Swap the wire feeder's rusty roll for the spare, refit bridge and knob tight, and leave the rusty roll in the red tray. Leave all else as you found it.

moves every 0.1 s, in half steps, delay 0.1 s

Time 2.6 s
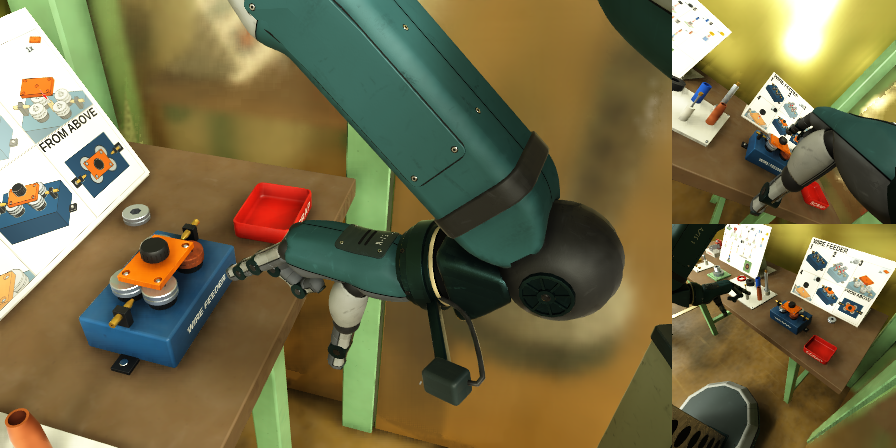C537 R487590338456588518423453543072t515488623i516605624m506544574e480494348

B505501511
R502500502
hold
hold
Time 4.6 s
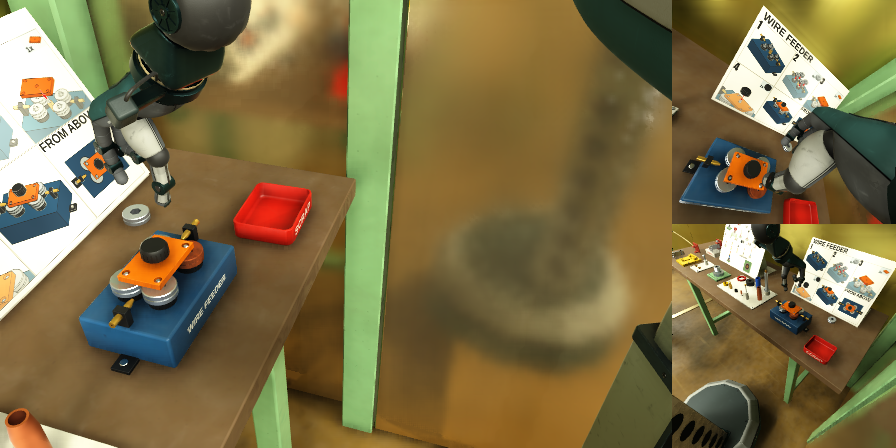C537 R446582379500600500419500558032t515514624i515579625m506544574e486443355

hold
R500500500
hold
R500502500
R502510500e500510500
R502526500e500526500
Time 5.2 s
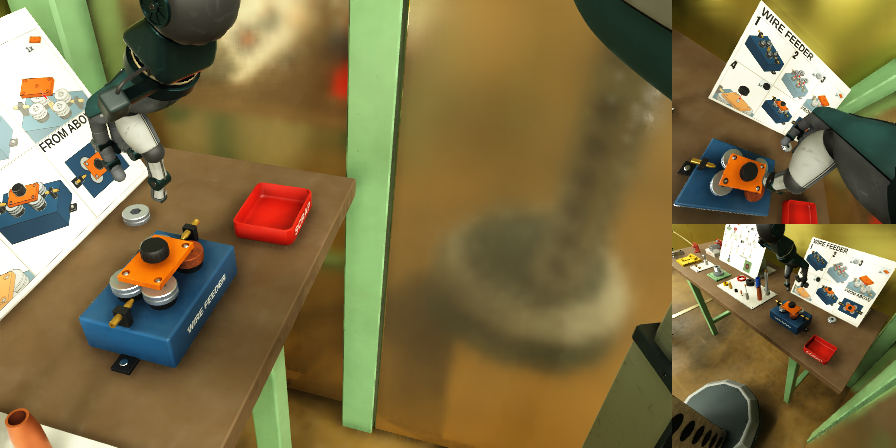C537 R446582380500600500419500558032t515514624i515579625m506544574e486444356

R500542500e500542500
R500550500e498548500
R500550500e498550500
R500542500e500544500
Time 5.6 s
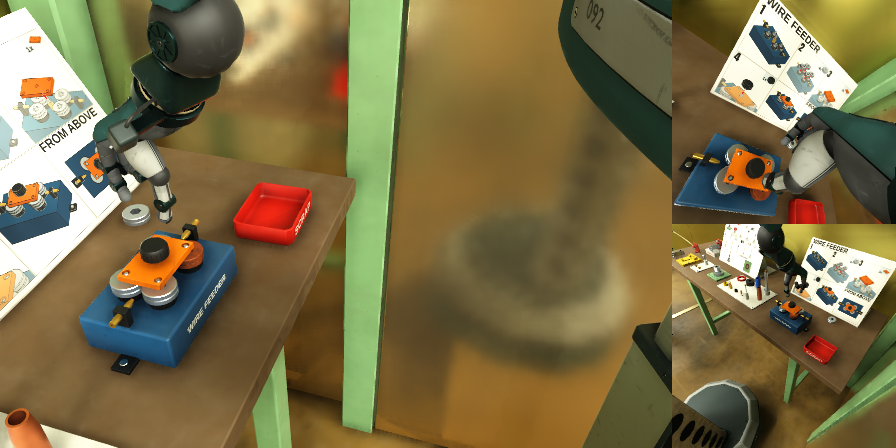C537 R446591380500600500419500558032t515514624i515579625m506544574e486452356

R500530500e504532498
hold
hold
R500500500
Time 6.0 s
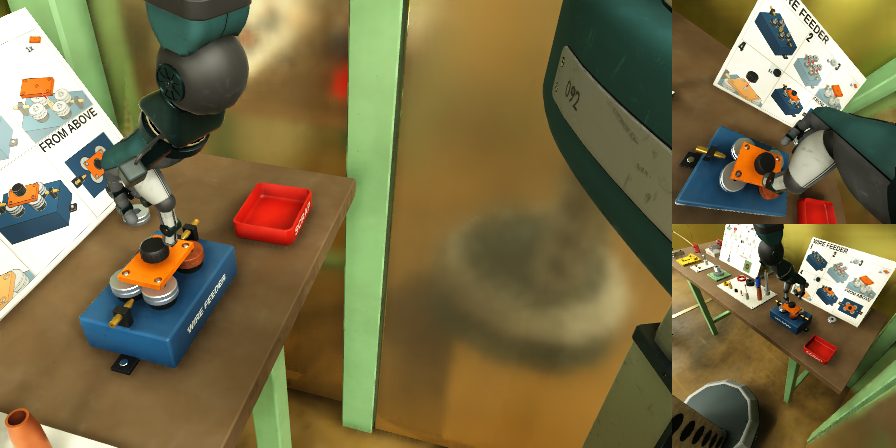C537 R446597380500600500419500558032t515514624i515579625m506544574e487458356

hold
hold
R499512494500498500500
R497524488
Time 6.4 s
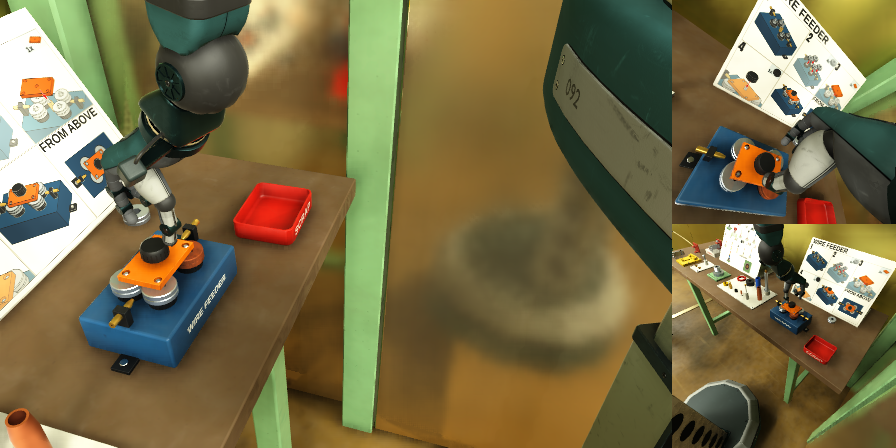C537 R446597380500600500419500558032t515514624i515579625m506544574e486459356

R494530483500496500500
R494528479500496500500
R503522473500496500500
R517514470500496500500
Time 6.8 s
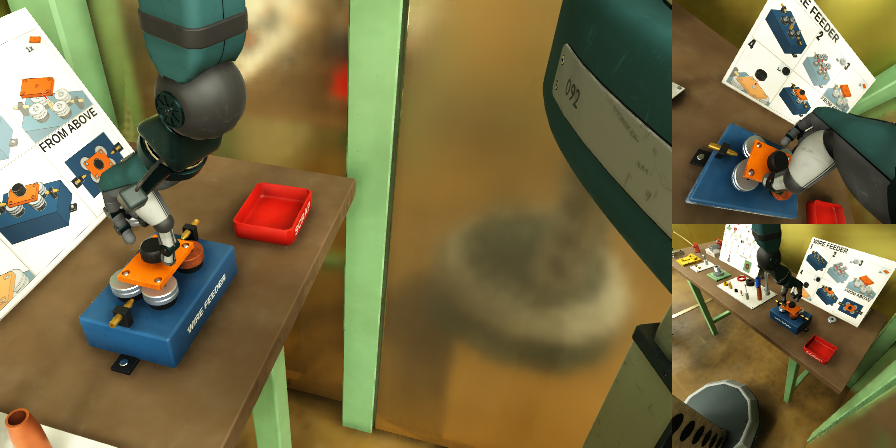C537 R445603377500600500417500556032t515514624i515579625m506544574e484464355

R533506470
R542502475
R537500486500502500500
R532502498500504500500i499494500
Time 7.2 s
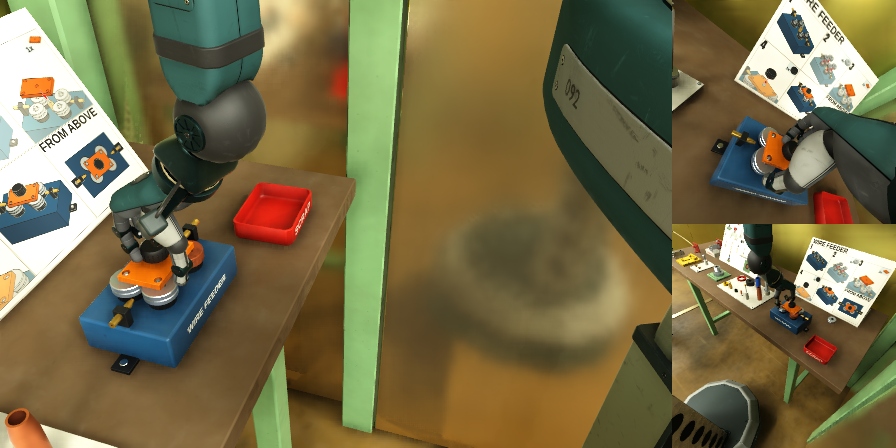C537 R450605371500600500416500555035t515514624i516585625m506544574e483464354

R525502511498506500500i498493500
R522500518498508500500i497495500
R517502526498508500500i497499500
R511502531500508500500i496503500
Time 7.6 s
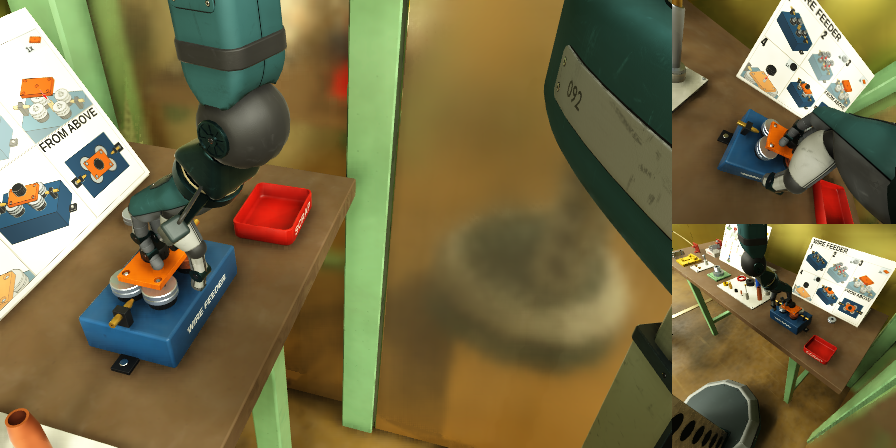C537 R456605371500600500418500557029t515514624i518573625m506544574e484464356

R503504530i496507500
R495504529500506498500i496511500
R489504527i497513500
R485504524i497516500
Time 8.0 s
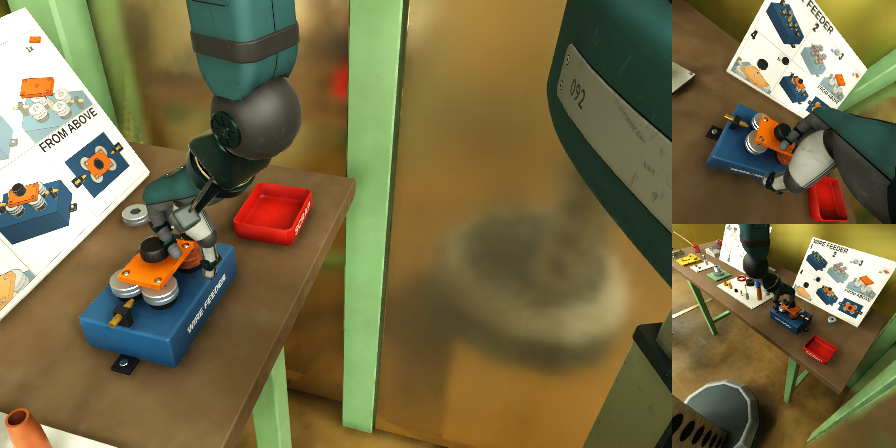C537 R457604375499600500420499560027t515514624i515569625m506543574e486464358

R478504517i498517500
R475504511i499514500
R478502502500498500500i500507500
R480498498500496500500i502498501
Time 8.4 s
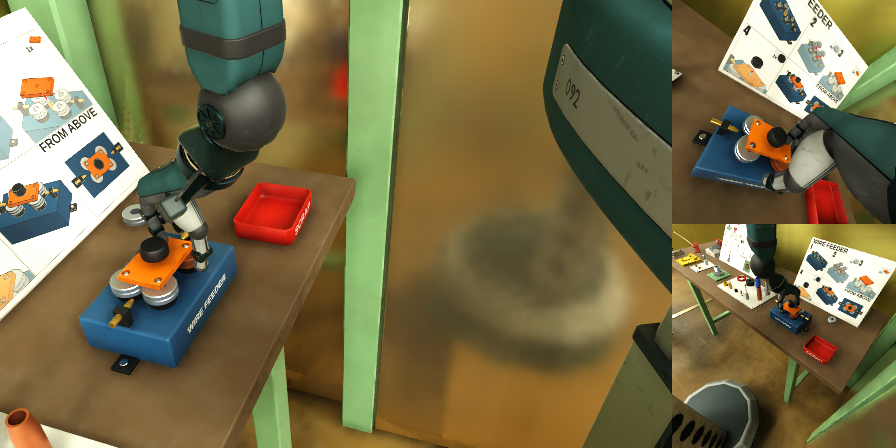C537 R453605378500600500420500560035t515514624i513585625m506543574e486465359

R483498494500496500500i502493501
R483500490500496500500
R486500483500496500500i501495500
R492498481500496500500
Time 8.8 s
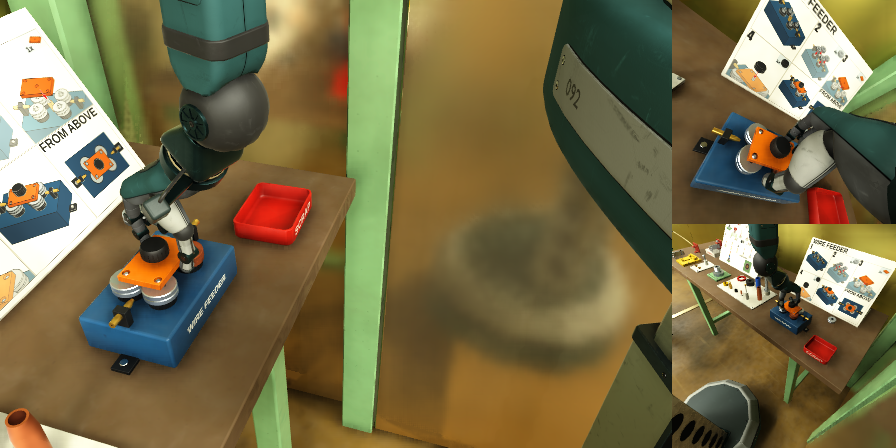C537 R449605377500600500418500558033t515514624i514582626m506543574e484465356

R498498480500496500500i501496499
R504500477500496500500
R508500479i500495500
R514500482500498500500i500494500
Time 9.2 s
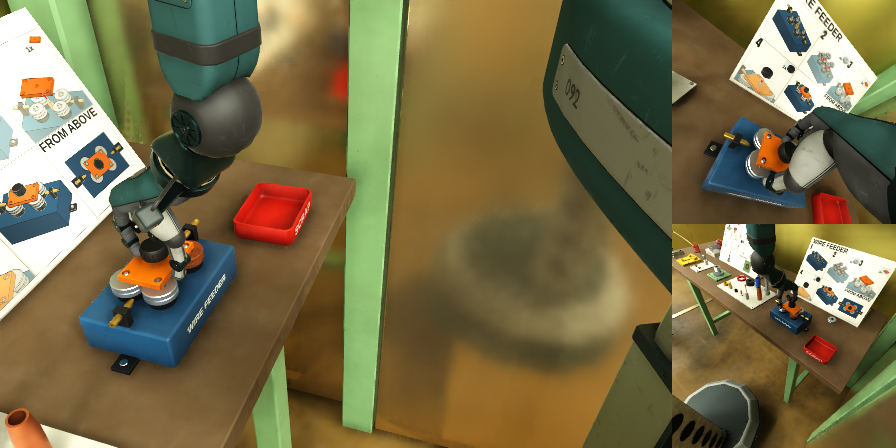C537 R449605373500600500417500555034t515514624i515582625m506543574e483465354

R519500486
R521502492i500492500
R524502497500502498500
R525500503498504500500i499493499
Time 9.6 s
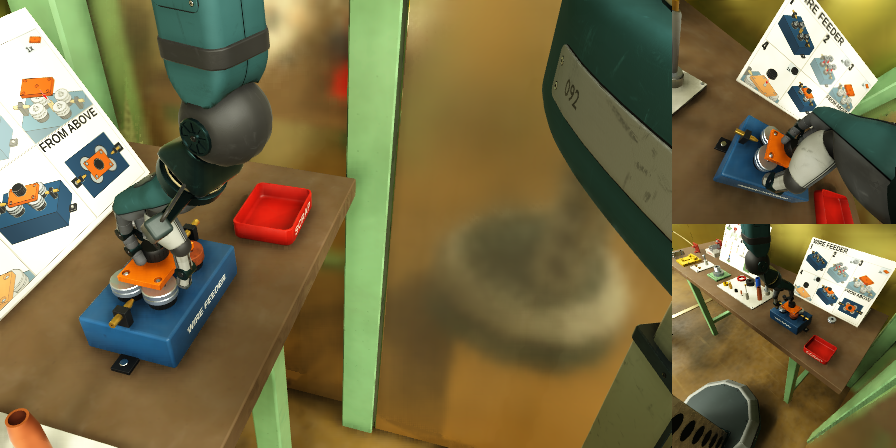C537 R451605370500600501416499555033t515514624i516581625m506543574e483464354

R523500512498506500500i498495499
R522500518500508500500
R517502524i497503500
R509504527500506500500i497506501
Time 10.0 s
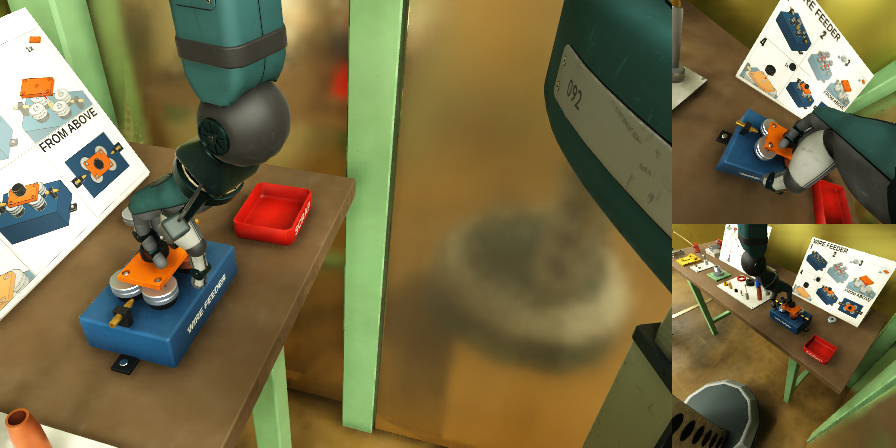C537 R455604370500600500418500557028t515514624i517571624m506543574e484464355

R503504528498508500500i497510501
R497504528i497513501
R489506527500504498500i497515501
R485506524i498517501
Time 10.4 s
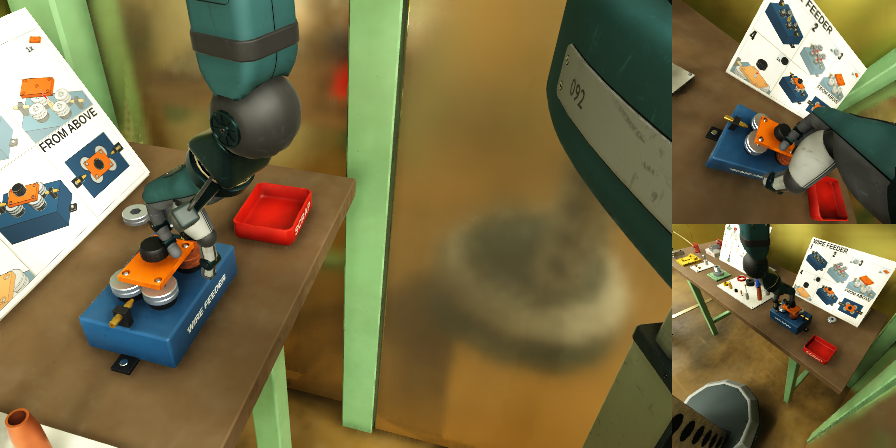C537 R457604375499600500420499560026t515514624i515568624m506543574e486464358

R478506517i498519501
R475504511i500515500
R478500502500498498500
R482498498500496500500i502496500
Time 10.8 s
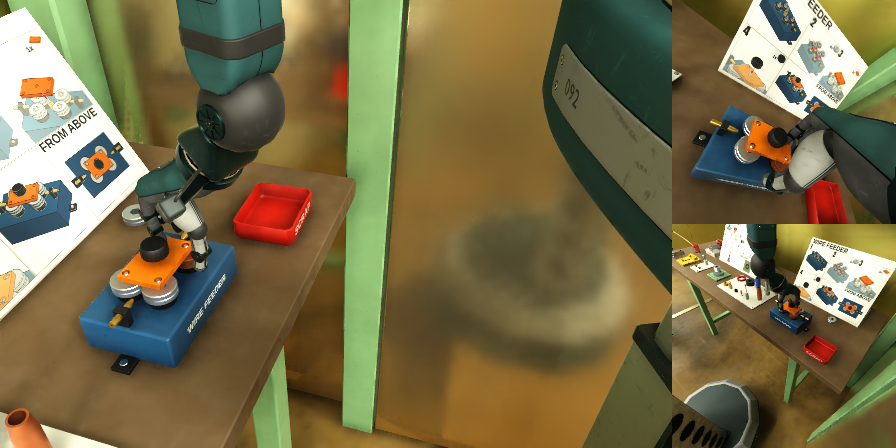C537 R453605378500600500420500561036t515514624i513586625m506543574e486465358

R483498494500496500500i501492500
R485500490500496500500i501492500
R489500493
R498500496i501497500
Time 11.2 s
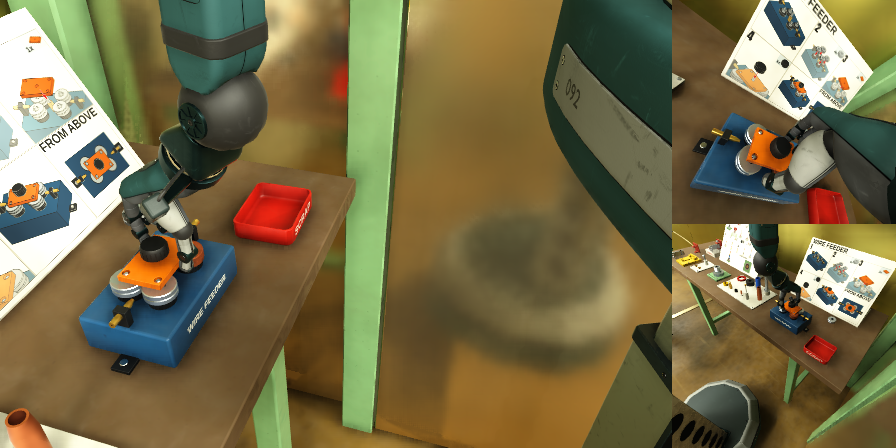C537 R449605377500600500419500558034t515514624i514582625m506543574e485465357

Ri501497500
hold
R500500498i500496500
R499498490500498500500
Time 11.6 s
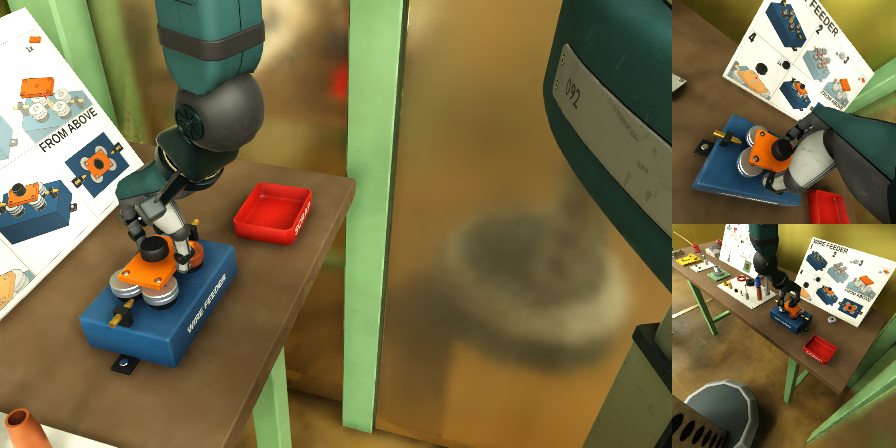C537 R449605377500600500419500558033t515514624i515581625m506543574e484465357

R498498482500496500500
R500498478500496500500i501495500
R504500477500496500500
R510500479i501493500
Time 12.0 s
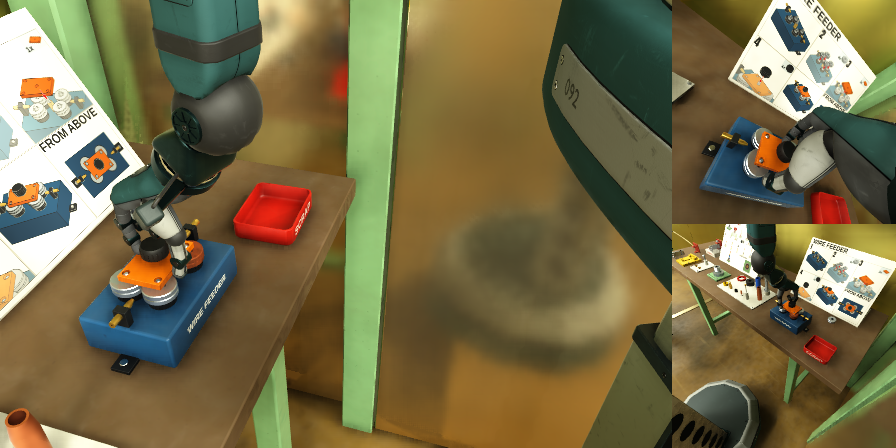C537 R448604374500600500417500556034t515514624i515583626m506543574e484464355

R514500480i501492499
R518500484i500491499
R521500490i500491499
R524500497
